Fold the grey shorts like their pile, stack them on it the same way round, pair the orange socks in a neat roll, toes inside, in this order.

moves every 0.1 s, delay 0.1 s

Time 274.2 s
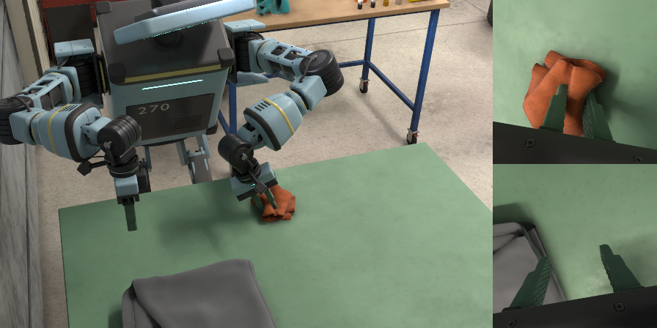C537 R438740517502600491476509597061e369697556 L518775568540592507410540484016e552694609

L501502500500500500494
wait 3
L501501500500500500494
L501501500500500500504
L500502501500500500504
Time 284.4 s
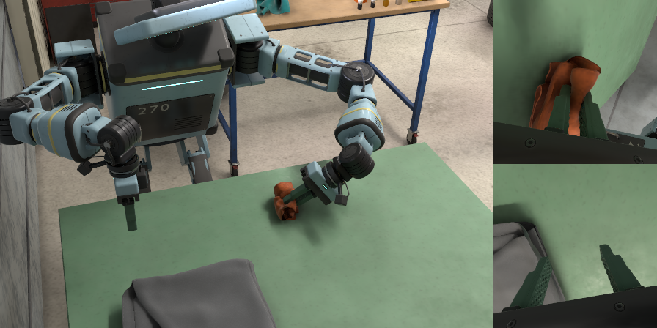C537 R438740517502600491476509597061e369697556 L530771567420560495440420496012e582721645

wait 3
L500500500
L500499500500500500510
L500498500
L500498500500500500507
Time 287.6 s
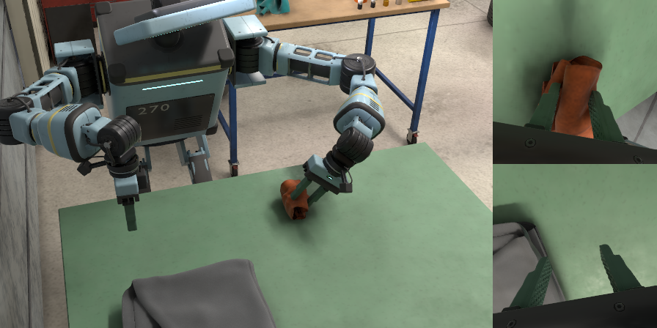C537 R438740517502600491476509597061e369697556 L538769568441581496419441494037e582714645

L503500500501500490505
L503500501501500491500
L504499500500500491506
L505500500500500490500
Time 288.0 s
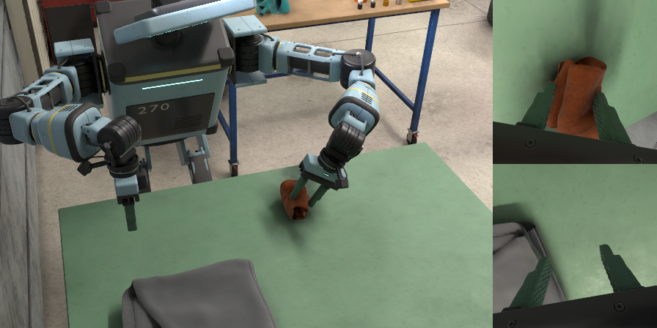C537 R438740517502600491476509597061e369697556 L539769568453588497412453494047e582710644

L505500500501500490505
L505500500501500490500
L504499500501500490500
hold
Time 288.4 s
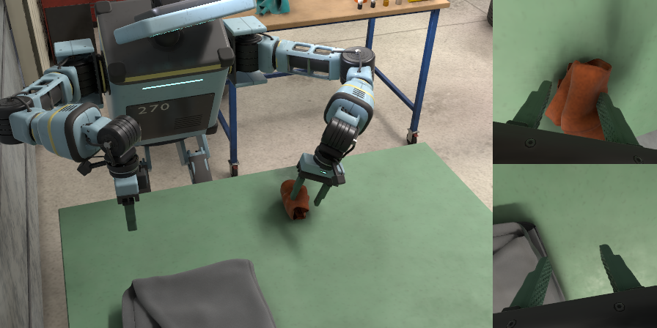C537 R438740517502600491476509597061e369697556 L541769568467594498406467494058e581708643

L501500500500500498500
hold
hold
hold
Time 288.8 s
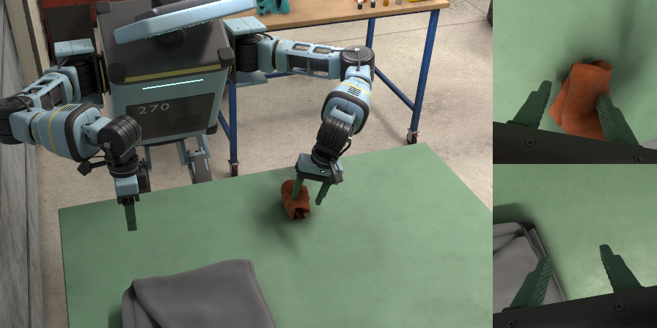C537 R438740517502600491476509597061e369697556 L542769568472596498404472493058e581707642

L502500501
L504500501500500499500
L505499500
L505499500500500499500
L505499500
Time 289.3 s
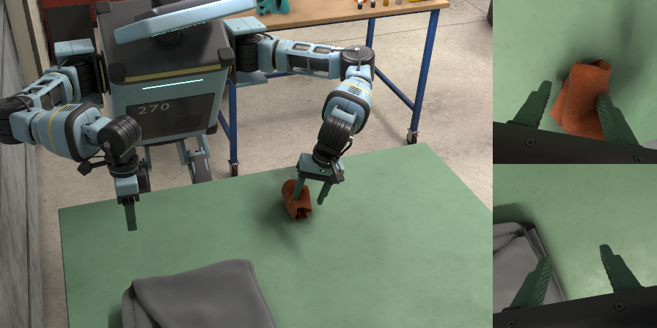C537 R438740517502600491476509597061e369697556 L543768568473596498404473493058e581707642

L505499500500500499500
L504498500
L503498500
L503498500
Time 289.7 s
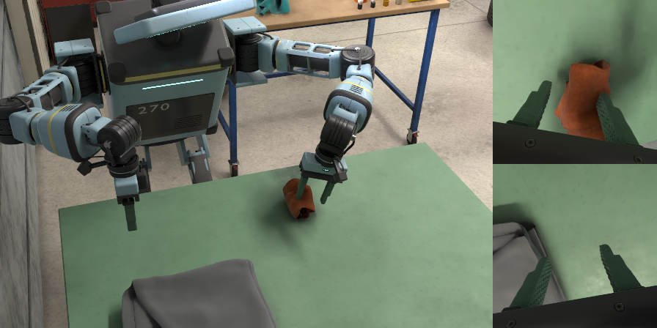C537 R438740517502600491476509597061e369697556 L545768568474597498404474493058e581706643

L504497501
L503496501
L503497500
L502498500
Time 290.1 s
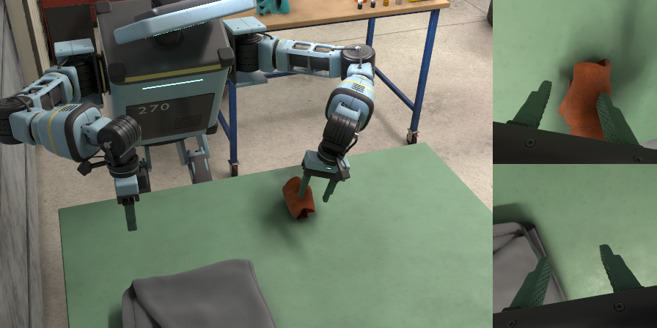C537 R438740517502600491476509597061e369697556 L547767568474597498404474493058e581706643

hold
hold
hold
hold
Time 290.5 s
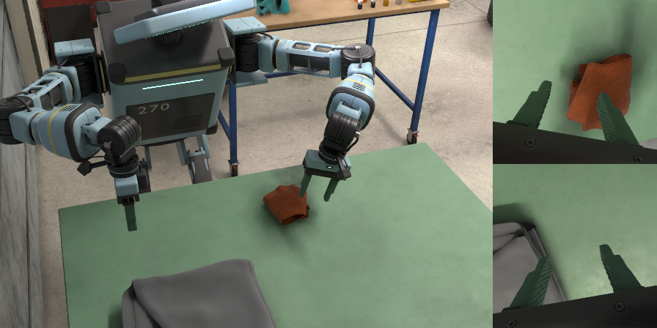C537 R438740517502600491476509597061e369697556 L547766568474597498404474493058e581706644

hold
hold
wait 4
L496498503500500498500
L493496507500499495500
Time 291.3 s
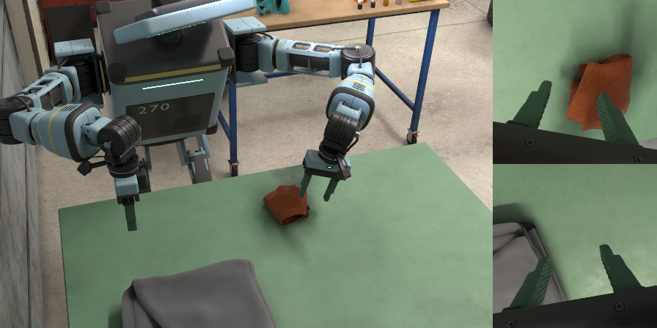C537 R438740517502600491476509597061e369697556 L547766568474597498404474493058e581706643

L493496508500499495500e500492501
L494496506501499495500
L494497504501499495500
L493499503500499495500
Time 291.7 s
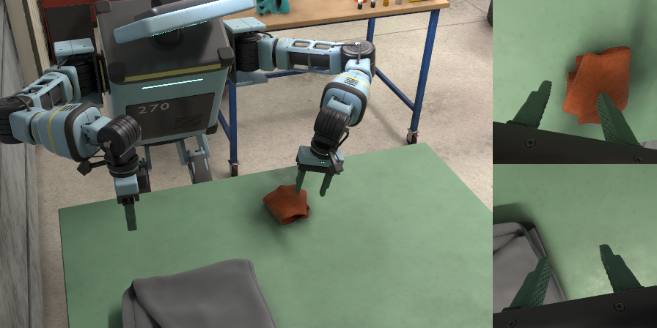C537 R438740517502600491476509597061e369697556 L544764571481598498402481492058e581703644

L494500502500499494500
L494500501501500494500
L495500500501500494500
L495500499500499494500
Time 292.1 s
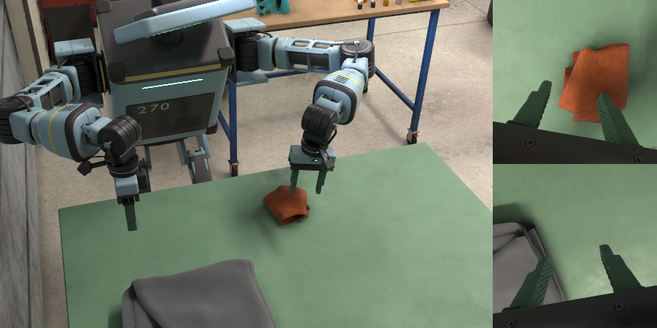C537 R438740517502600491476509597061e369697556 L541764572490599499401490491058e580702642

L495500499500499494500
L495500499501499494500
hold
hold
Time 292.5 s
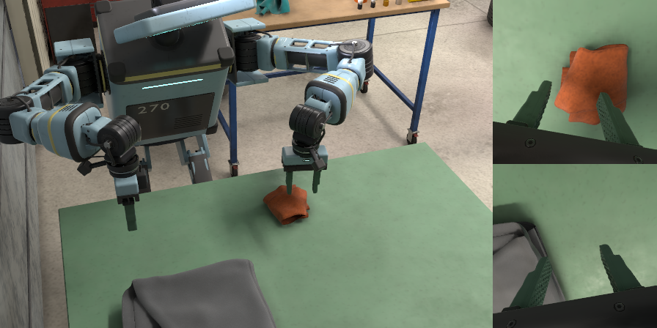C537 R438740517502600491476509597061e369697556 L539764572499600500401499490058e578700638

hold
L500504500500500499500
L499507500
L499509500500500499500
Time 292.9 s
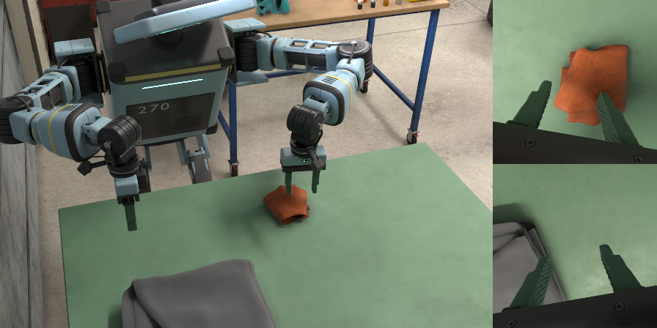C537 R438740517502600491476509597061e369697556 L539765572500600500401500489058e578700638

L499510500500500499500
L499511500500500499500
L499511499500500498500e497501496
L499511500e497501495
